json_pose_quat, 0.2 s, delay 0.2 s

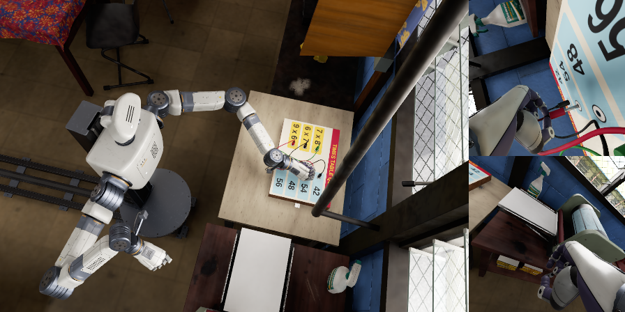R 350 -351 292, 0 0 -100, 99 -10 0, 6, tips 17 32 107, 18 63 108, 6 43 74, -10 40 66, -21 39 60. L 805 287 111, 61 68 -41, -75 67 0, 0, tips 17 -37 106, 19 -54 108, 7 -44 65, -10 -43 57, -22 -42 52. Base. Camera 644 -440 1682, -12 38 -92, 93 36 3
{"right": {"position": [0.350, -0.351, 0.292], "rotation": [0.001, -0.742, -0.670, 0.001], "gripper": 0.006, "thumb": [0.017, 0.032, 0.107], "index": [0.018, 0.063, 0.108], "middle": [0.006, 0.043, 0.074], "ring": [-0.010, 0.040, 0.066], "little": [-0.021, 0.039, 0.060]}, "left": {"position": [0.805, 0.287, 0.111], "rotation": [0.496, -0.343, 0.766, 0.223], "gripper": 0.000, "thumb": [0.017, -0.037, 0.106], "index": [0.019, -0.054, 0.108], "middle": [0.007, -0.044, 0.065], "ring": [-0.010, -0.043, 0.057], "little": [-0.022, -0.042, 0.052]}, "base": [0.000, 0.000, 0.000]}

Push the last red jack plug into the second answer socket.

{"right": {"gripper": 0.007, "thumb": [0.017, 0.032, 0.106]}, "left": {"position": [0.800, 0.287, 0.101], "rotation": [0.486, -0.347, 0.773, 0.215], "thumb": [0.018, -0.040, 0.105], "index": [0.020, -0.050, 0.106]}}
